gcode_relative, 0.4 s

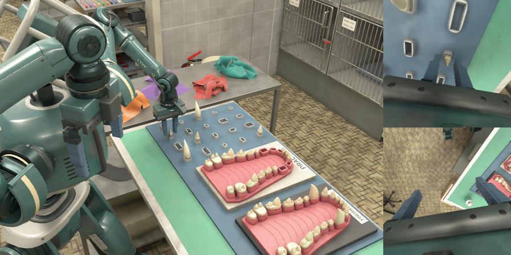R 299 -186 477, 0 0 -100, 0 100 0, 110. L 133 477 42, 0 0 -100, -68 -73 0, 29. Base. Camera 654 -656 910, -29 77 -57, 94 35 -1

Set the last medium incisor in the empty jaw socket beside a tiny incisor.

T2 G91 G1 X0.1 Y0.0 Z-1.7 A0.0 B-0.1 C-0.1 S0.0
